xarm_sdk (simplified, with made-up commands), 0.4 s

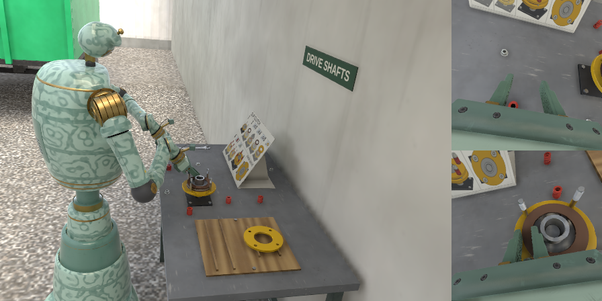R 450 -157 93, 68 -19 -71, -27 -96 -1, 18. L 452 75 112, 65 -26 -71, -37 -93 0, 49. Base. Camera -274 -1474 890, 50 77 -40, 85 -51 10
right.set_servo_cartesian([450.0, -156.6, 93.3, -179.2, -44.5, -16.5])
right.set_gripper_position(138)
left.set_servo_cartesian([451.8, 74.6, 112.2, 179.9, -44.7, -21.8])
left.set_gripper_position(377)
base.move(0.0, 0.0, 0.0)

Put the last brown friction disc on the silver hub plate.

right.set_servo_cartesian([449.7, -155.8, 89.2, -179.0, -44.4, -16.7])
right.set_gripper_position(2)
left.set_servo_cartesian([451.8, 74.4, 112.2, 179.9, -44.7, -21.9])
